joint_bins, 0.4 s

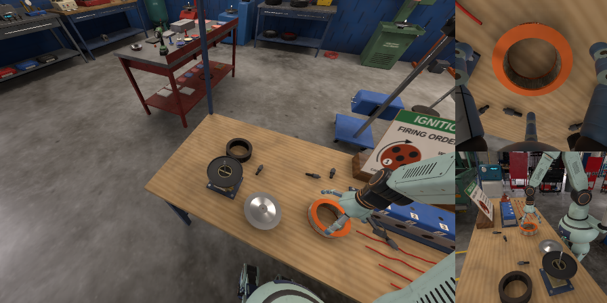R joints 21 18 129 6 26 -116, 333 -134 92, 1 0 -100, 1 100 0, 142, tips 0 -91 141, 79 45 141, -79 45 142. Torso joints 284. Base. Camera 45 231 709, 60 17 -78, 27 -96 0

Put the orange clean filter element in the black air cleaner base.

126 137 128 130 119 128 255 128 128 128 128 128 128 128 128 128 128 128 128 128
